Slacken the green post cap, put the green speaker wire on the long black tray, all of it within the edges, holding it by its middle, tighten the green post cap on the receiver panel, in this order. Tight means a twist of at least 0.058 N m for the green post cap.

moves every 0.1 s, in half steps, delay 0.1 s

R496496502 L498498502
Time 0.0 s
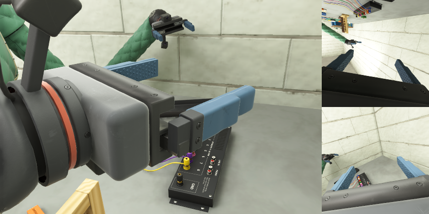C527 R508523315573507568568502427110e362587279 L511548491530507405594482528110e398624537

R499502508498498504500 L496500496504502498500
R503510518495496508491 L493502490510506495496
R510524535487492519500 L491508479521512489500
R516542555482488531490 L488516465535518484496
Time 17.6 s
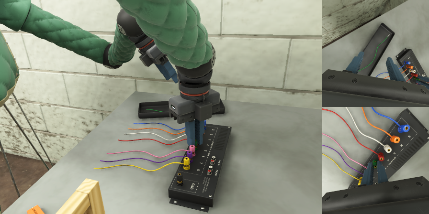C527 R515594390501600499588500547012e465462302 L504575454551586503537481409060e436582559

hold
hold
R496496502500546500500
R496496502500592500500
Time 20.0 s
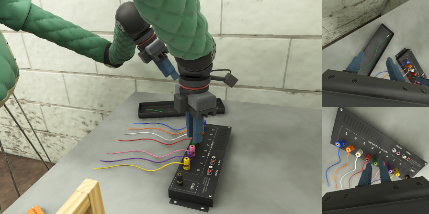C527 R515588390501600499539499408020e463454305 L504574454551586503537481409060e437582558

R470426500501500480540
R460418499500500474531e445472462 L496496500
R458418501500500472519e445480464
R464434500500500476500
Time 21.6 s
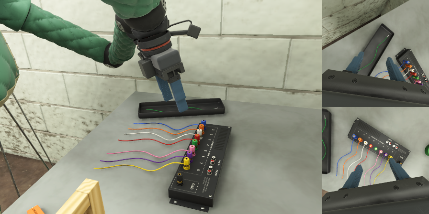C527 R504567390525597500538490408070e445447292 L504574454551586503537481409060e436582558

done
